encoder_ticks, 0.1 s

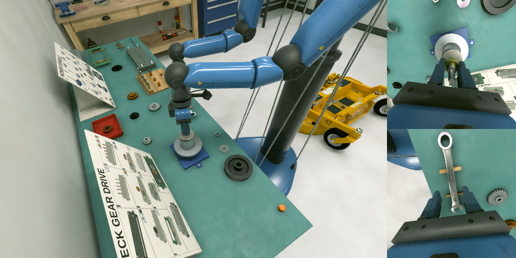R joints 10 -1 93 0 -92 79, 421 -279 77, 0 0 -100, 100 1 0, 50. L joints -25 26 70 0 -96 0, 546 2 154, 0 0 -100, 41 91 0, 31. Torso joints 845. Base. Camera 720 439 673, -28 -60 -75, -87 49 -7
2167,2033,3112,2047,997,2947,50,1768,2347,2844,2048,951,2049,31,845,0,0,2048

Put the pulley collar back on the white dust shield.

2167,2033,3112,2048,997,2947,50,1768,2346,2818,2048,980,2050,21,845,0,0,2048
